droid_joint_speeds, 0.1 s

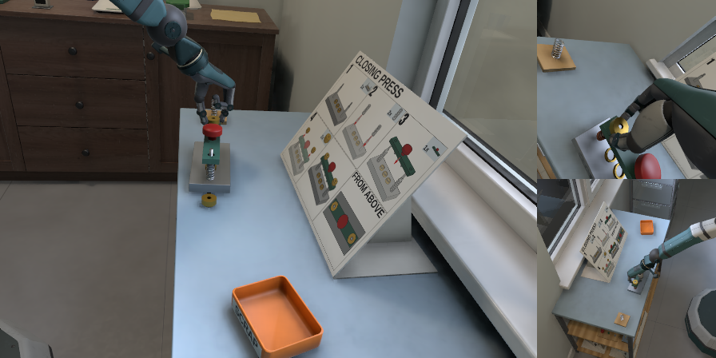R joints 2 35 95 13 0, 696 -4 96, 0 0 -100, 100 -3 0, 16, tips 15 23 125, 15 63 126, 7 44 67. Torso joints 485. Camera 287 -837 502, 49 71 -51, 85 -51 10

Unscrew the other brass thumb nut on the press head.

[0.00, 0.00, 0.00, 0.00, 0.00, 0.99, 0.005, -0.045, 0.002, -0.003, 0.047, 0.006, 0.001, 0.000, 0.012, 0.000]
